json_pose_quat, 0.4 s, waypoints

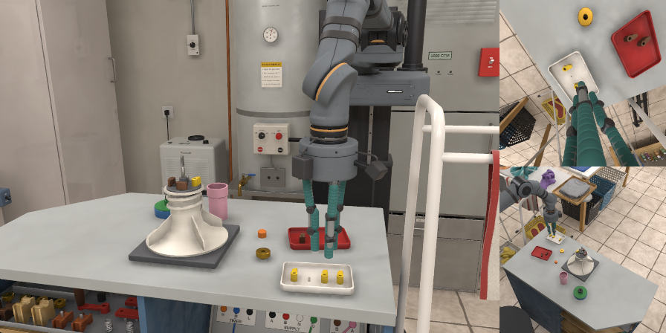R 637 -34 70, -1 0 -100, -94 -34 1, 24. Camera 1385 13 436, -93 -23 -28, -24 97 -2
{"arm": {"position": [0.637, -0.034, 0.070], "rotation": [0.002, 0.820, -0.572, -0.002], "gripper": 0.024}}

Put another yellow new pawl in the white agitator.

{"arm": {"position": [0.652, -0.034, 0.024], "rotation": [-0.001, 0.818, -0.575, 0.002]}}
